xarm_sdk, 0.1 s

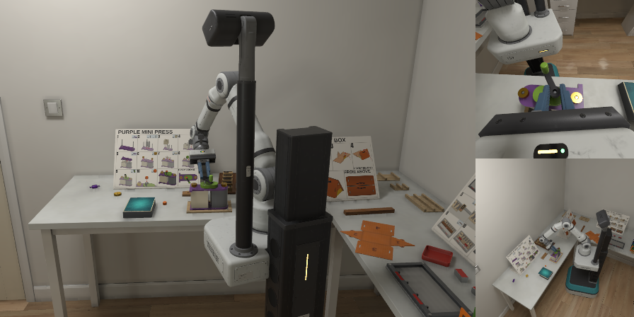R 422 122 147, -75 12 -65, 16 99 0, 20. Base. Camera -1053 566 711, 88 -36 -30, -37 -93 1
arm.set_servo_cartesian([422.3, 122.2, 147.2, -179.7, -49.5, 170.7])
arm.set_gripper_position(151)
base.move(0.0, 0.0, 0.0)

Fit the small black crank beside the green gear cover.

arm.set_servo_cartesian([422.5, 122.3, 142.5, -179.7, -49.5, 170.7])
arm.set_gripper_position(4)
